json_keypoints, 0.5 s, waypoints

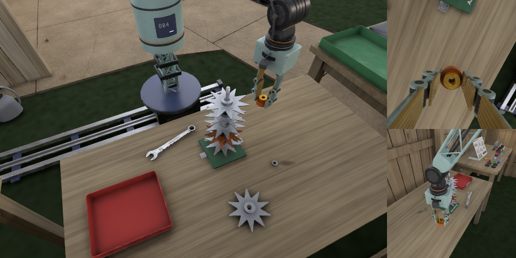R 865 160 104, -1 0 -100, -96 -28 1, 44. Camera 1362 -327 741, -58 21 -79, 39 92 -4
{"arm": {"points": [865.5, 160.8, 223.8, 895.8, 169.2, 103.6, 833.9, 151.4, 104.0]}}

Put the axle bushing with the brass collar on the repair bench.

{"arm": {"points": [857.8, 179.9, 152.7, 883.1, 187.4, 32.6, 831.6, 172.6, 32.8]}}
